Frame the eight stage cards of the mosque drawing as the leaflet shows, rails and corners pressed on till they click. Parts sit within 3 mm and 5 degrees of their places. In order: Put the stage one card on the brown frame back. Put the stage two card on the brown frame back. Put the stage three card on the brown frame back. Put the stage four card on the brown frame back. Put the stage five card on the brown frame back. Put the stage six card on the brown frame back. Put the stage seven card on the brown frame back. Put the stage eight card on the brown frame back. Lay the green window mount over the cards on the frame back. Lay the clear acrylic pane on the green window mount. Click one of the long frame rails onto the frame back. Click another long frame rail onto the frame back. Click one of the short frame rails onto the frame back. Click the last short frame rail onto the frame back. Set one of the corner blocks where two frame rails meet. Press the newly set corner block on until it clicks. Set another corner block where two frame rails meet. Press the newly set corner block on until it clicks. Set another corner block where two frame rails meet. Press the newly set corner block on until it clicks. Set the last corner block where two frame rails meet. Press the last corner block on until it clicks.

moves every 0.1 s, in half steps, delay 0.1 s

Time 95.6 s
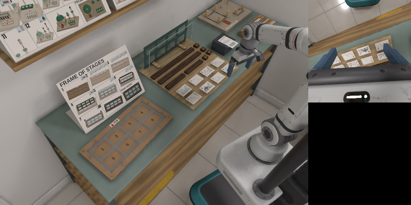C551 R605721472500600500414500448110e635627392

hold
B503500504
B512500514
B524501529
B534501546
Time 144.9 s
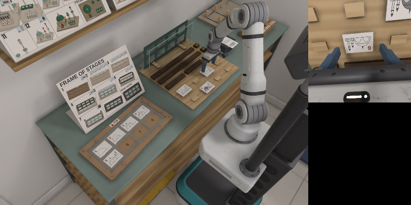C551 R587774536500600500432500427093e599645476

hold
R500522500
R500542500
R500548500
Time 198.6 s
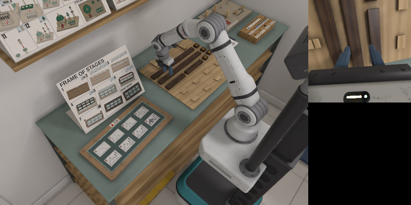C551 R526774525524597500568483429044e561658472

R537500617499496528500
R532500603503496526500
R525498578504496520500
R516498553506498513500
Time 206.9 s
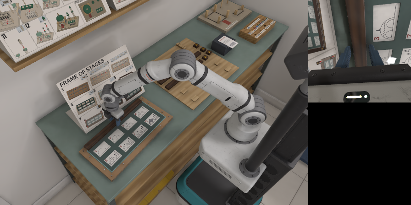C551 R453781436500600500578500438042e529669428

R548438555500502500503
R572456585
R588474601500502498500
R595490608500502498500
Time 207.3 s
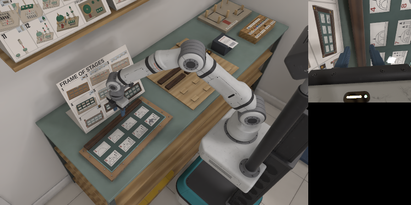C551 R461769446499600500578501437045e538659432

R597498610
R597502612500502500500
R597502612
R597502612502504498500
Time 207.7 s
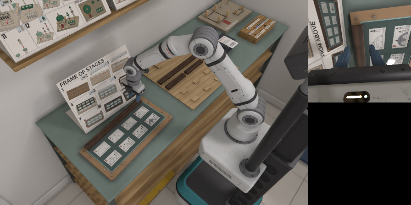C551 R480768469499600500577500436045e548652443

R597502610
R597502610
R597502612500502500500
R597502612500504500500
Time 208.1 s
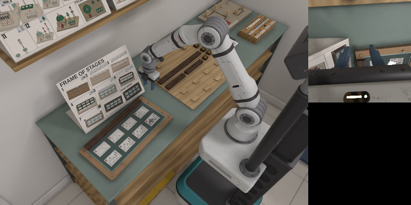C551 R499768491500600500576500435045e558649453

R597502610
R597502610502502498500
R597502610502502498500
R597504612502504498500
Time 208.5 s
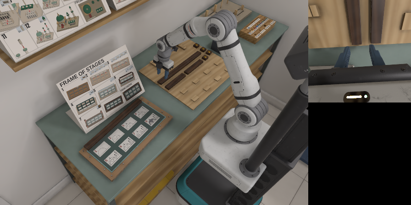C551 R518769513499600499575500433045e567648464

R595506610
R590512603
R581518592500502500500
R560522568
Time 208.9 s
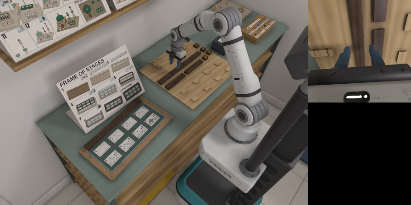C551 R537770536500600500574500432045e575652475

R537520544
R516512520
hold
hold
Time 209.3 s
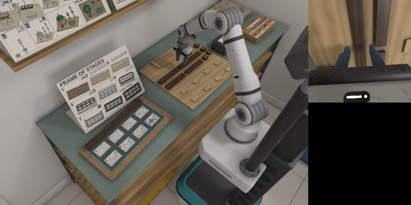C551 R545774546500600499573500432045e578656482

hold
hold
R500502500
R500516500
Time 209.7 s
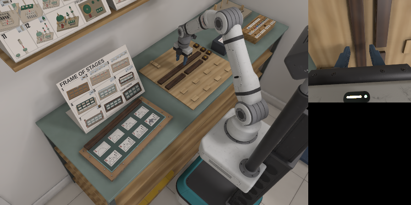C551 R545774546500600500573500432045e578656482

R502532500
R502540500
R502538500
R500530498
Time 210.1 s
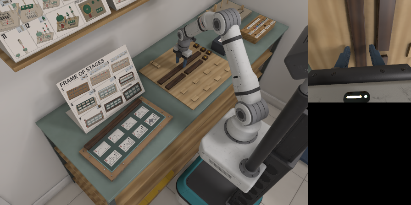C551 R546780546500600500573500432045e577658484

R500524498500498500474
hold
R500504500
hold
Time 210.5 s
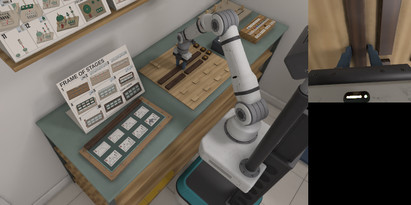C551 R546784546500600500574500432033e576661486

hold
hold
R500496500
R500476500
R499454494
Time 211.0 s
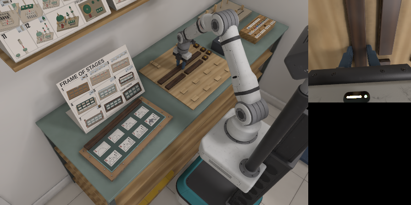C551 R545784546500600500574500432032e576661486

R488438469
R475436438
R459450404
R450468381500498500500
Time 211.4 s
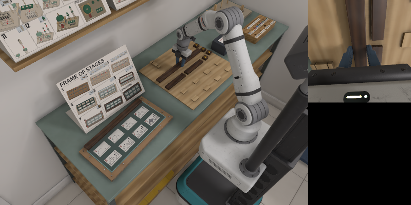C551 R542772538500600500574500432032e577654479

R445484367
R445490365500498500500
R445496365498498500500
R445498365498498500500
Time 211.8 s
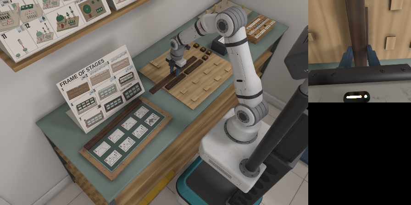C551 R532769511500600501574500433032e575644463

R443498368498496500500
R443498366
R445498365
R444498363498498502500
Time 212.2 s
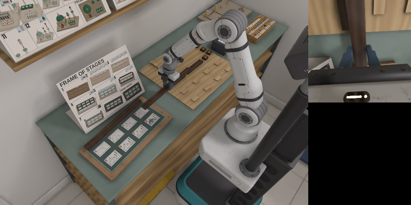C551 R521769485501600500575500434032e571640450

R442498364498496502500
R443498366
R443498366
R445498365498498500500
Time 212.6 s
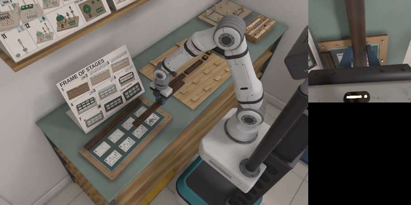C551 R511768458500600500576500436032e567638437

R444500363
R442500364498496500500
R442504364
R445510367
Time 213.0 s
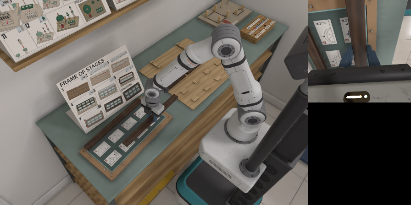C551 R500768430500600500578500437032e562639425

R448526379
R454540398498498502500
R471550435
R487546471
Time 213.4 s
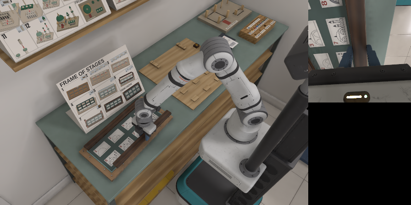C551 R491774408500600500578500438032e554644414

R495530494500500500500
hold
hold
hold
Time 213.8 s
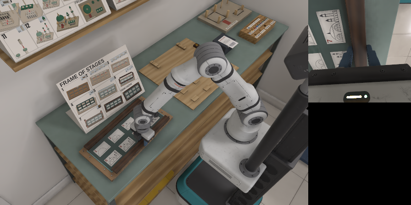C551 R491779406500600500578500438032e549648412

hold
R500506500
R502510502
R502512502
R500512502
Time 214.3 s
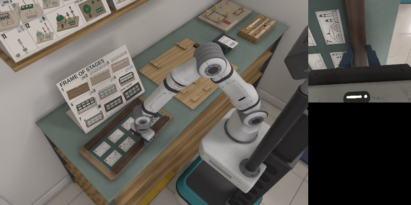C551 R491780406500600500578500438032e548649412

R500516502
R500520502
R502520502
R502524502
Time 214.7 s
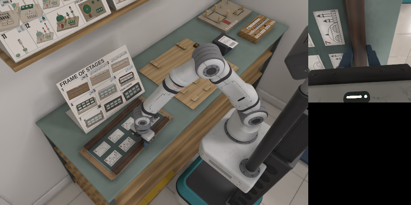C551 R491782406500600500578500438032e547650412

hold
hold
R502512502
R502504502
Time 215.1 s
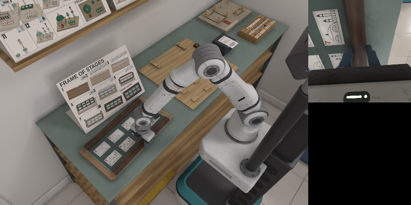C551 R491782406499600500578501438032e547650412

R502500502
R502498502
hold
hold
R502498502500500498510
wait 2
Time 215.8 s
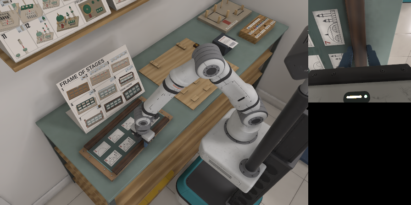C551 R491782406499600500578500438032e547650412

hold
hold
hold
R500488500
R500468500
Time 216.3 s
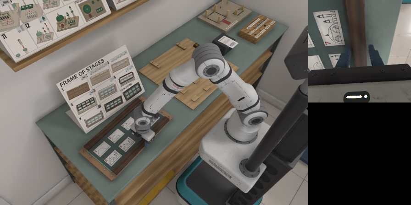C551 R491782406500600500578500438042e547650412

R508448515500500500503
R523438540
R540446570500502500500
R555462596
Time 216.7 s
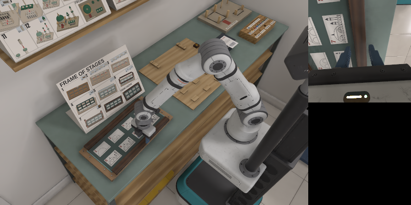C551 R492773410500600500578500438044e554645414

R565480615
R570490623502502500500
R570498623
R570500623502502500500
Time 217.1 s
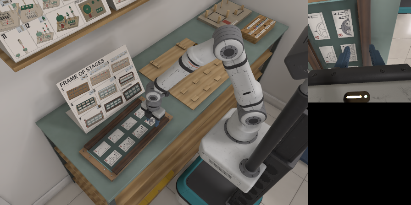C551 R504768431500600499578500437045e564638424

R570502625
R570502625502502498500
R570502625502502498500
R570502623
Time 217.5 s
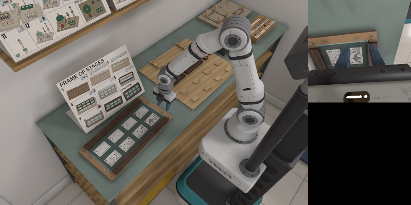C551 R518768456500600500577500436045e571636435

R572502625502502500500
R572504625502504500500
R570504625
R570502625
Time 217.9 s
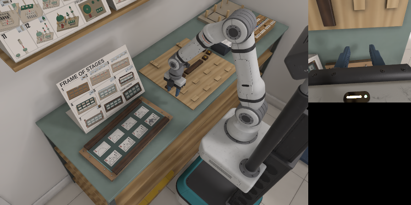C551 R532768480499600500576500434045e577636445

R570502625502502498500
R572502625
R570502625502502498500
R570502625502502500500
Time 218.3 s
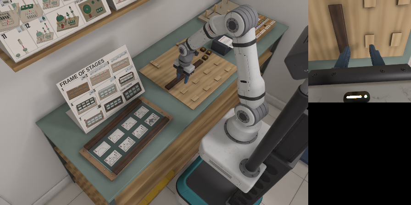C551 R545769505500600499575500433045e582639457

R570506623
R570508625502502500500
R568512619
R563516612502502498500
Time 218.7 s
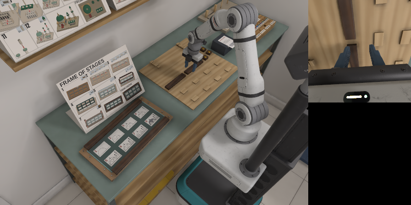C551 R559770530499600500574500432045e586644471

R552520591
R538520566
R521516540
hold
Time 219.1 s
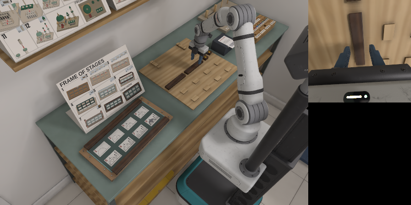C551 R569773548500600500573500432045e590652483

hold
hold
hold
R500516500
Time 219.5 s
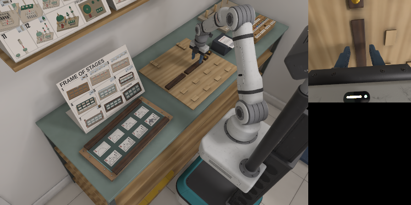C551 R570774550500600500573500432045e590653484

R502534500
R502542500
R502538500
R500530498
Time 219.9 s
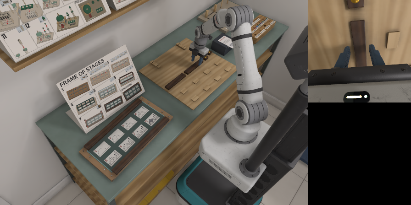C551 R570779550500600500573500432045e590656487

R500522498500500500474
R500512500
hold
hold
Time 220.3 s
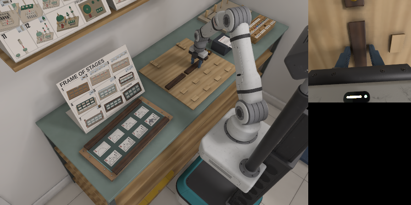C551 R570784550500600500573500432039e589658489

hold
hold
R500496500
R500480500
R498460496
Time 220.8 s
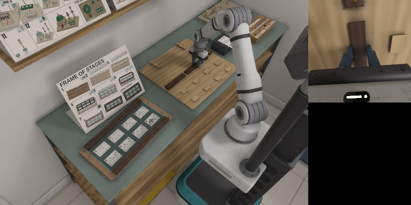C551 R570784550500600500573500432031e589658489

R488444479500506500500
R471442459500516500500
R450454429500528500500
R435470407498538500500
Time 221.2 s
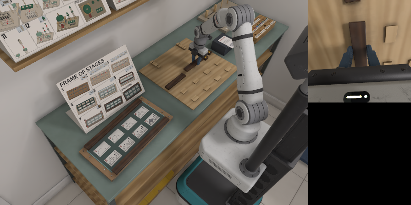C551 R568775546500600501570500428031e589652482

R426486394498546502500
R423492390498552502500
R423496388498556500500
R421498388498558500500
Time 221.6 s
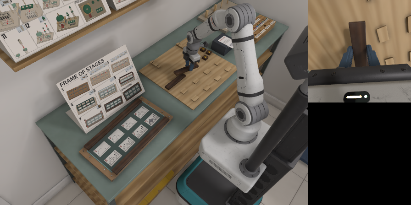C551 R554771526500600500545500411031e584644469

R421498388500560502500
R421498388500562502500
R423498386498562502500
R421498388498562502500
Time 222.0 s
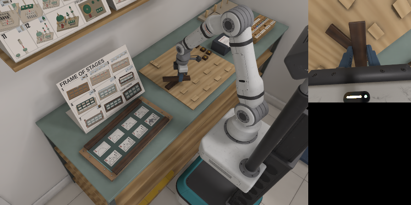C551 R539770504500600501505501400031e578640457

R421498388498560500500
R421498388498556500500
R421502388498552502500
R423508392498546502500
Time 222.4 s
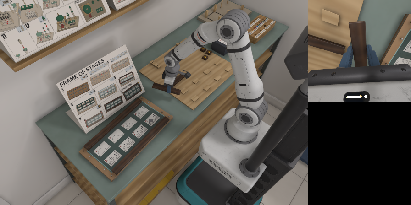C551 R524770481501600501464501407031e571639447

R435522407498538502500
R448536427498530500500
R469544457498518500500
R486542481
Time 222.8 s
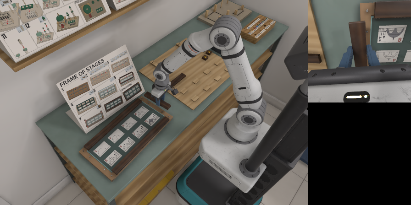C551 R511774462500600501440501420031e563641439

R496528496
hold
hold
hold
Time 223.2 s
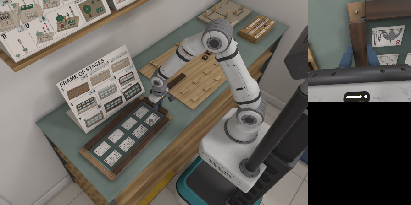C551 R510780460500600500438500422031e558644440

hold
R500504500
R500508500
R500510500
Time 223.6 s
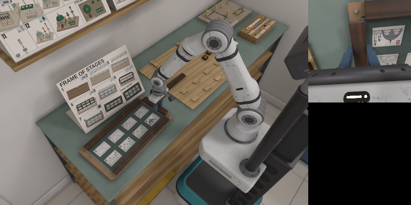C551 R510780460500600500438500422031e558644440

R500512500
R500514500
R500516500
R500516500
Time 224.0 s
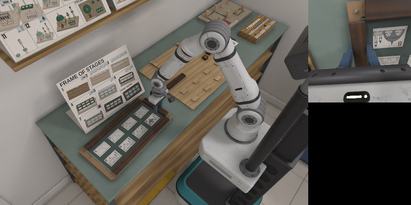C551 R509782460500600500438500422031e556645441

R500520500500500500500
hold
hold
R500510500
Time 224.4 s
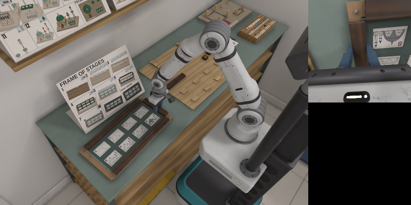C551 R509782460500600500438500422031e556646441

R500502500
R500500500
R500496500
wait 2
R500496500500500500510
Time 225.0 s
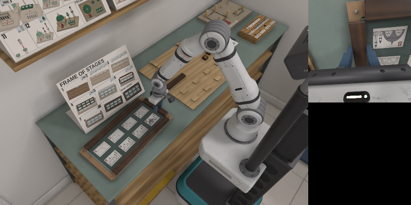C551 R509782460500600500438500422031e556645441

hold
hold
hold
R500498500500500500503
